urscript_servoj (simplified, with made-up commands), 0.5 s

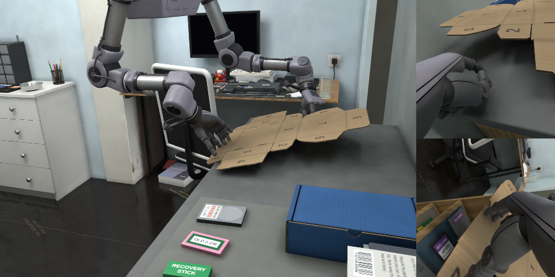R joints -31 2 122 42 -73 -123, 272 -167 852, 56 6 -82, -25 96 -10, 96, tips 15 -12 123, 26 105 124, 5 106 125, -16 106 122, -40 102 103. L joints 9 14 79 62 -69 -56, 474 221 838, -5 -32 -94, -68 71 -21, 0, tips 33 -78 95, 26 -110 121, 5 -40 64, -11 -38 59, -27 -36 54. Torso joints 666. Base. Camera 774 -1171 1297, -44 83 -34, 89 46 -5
right: servoj([-0.5390, 0.0264, 2.1261, 0.7350, -1.2679, -2.1476])
right: rq_move(0)
right: set_thumb([0.015, -0.012, 0.123])
right: set_index([0.026, 0.105, 0.124])
right: set_middle([0.005, 0.106, 0.125])
right: set_ring([-0.016, 0.106, 0.122])
right: set_little([-0.040, 0.102, 0.103])
left: servoj([0.1489, 0.2428, 1.3852, 1.0881, -1.2058, -0.9695])
left: rq_move(255)
left: set_thumb([0.033, -0.078, 0.095])
left: set_index([0.026, -0.110, 0.121])
left: set_middle([0.005, -0.040, 0.064])
left: set_ring([-0.011, -0.038, 0.059])
left: set_little([-0.027, -0.036, 0.054])
set_torso([0.666])
set_base([0.000, 0.000, 0.0000])

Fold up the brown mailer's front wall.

right: servoj([-0.5372, 0.0160, 2.1182, 0.7232, -1.2663, -2.1559])
right: set_index([0.026, 0.106, 0.125])
left: servoj([0.1702, 0.1092, 1.3758, 1.0114, -1.2087, -0.9157])
